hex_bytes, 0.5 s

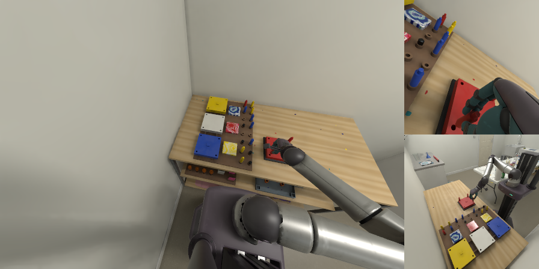R 415 700 355, 4 99 10, 41 -11 91, 10, tips 15 33 124, 24 56 125, 7 60 125, -10 43 56, -22 41 51. Base. Camera 800, 0 83 55, 100 0 0

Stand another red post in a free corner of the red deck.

8077FC833800800800FFF800800800800800800800800800800800800800800800800800800
